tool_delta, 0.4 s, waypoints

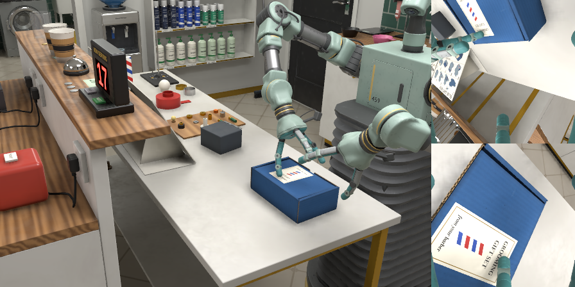R 262 620 1202, 31 73 -61, -79 -17 -59, 142, tips 0 -82 147, 71 41 147, -69 41 147. L 296 548 1039, -39 72 58, 40 69 -60, 142, tips 0 82 147, 71 -41 147, -71 -41 147. Base. Camera 1531, 0 42 91, 100 0 0

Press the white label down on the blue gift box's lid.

R513502486501502500500t500501500i500500500m497499499 L500501501500500500500t500501500i500500500m500500500 B500500500
